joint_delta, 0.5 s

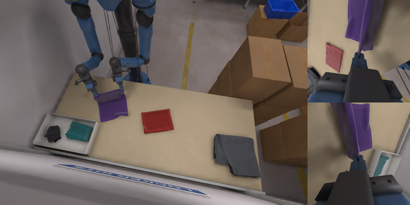R joints -9 7 122 11 -106 -103, 500 -105 173, 33 25 -91, 81 41 41, 5. L joints -35 -1 131 -22 -115 -41, 409 76 173, 38 15 -91, -82 -41 -41, 4. Torso joints 700. Base. Camera 941 429 1186, -41 -7 -91, -18 98 0

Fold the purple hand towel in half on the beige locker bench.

R483573381469475519498 L591549422595500453499 B500500500
